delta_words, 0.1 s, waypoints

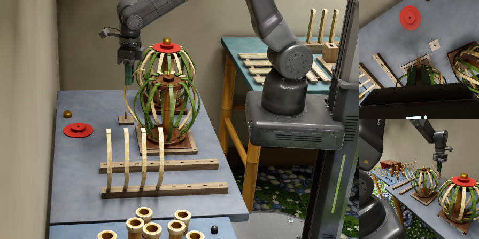R -118 782 1750, 1 100 -1, 22 0 97, 10. Base. Camera 1742, 3 46 89, 100 -5 0

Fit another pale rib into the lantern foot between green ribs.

R right 2 down 1 near 1 tipaway 0 close 10 B500500500
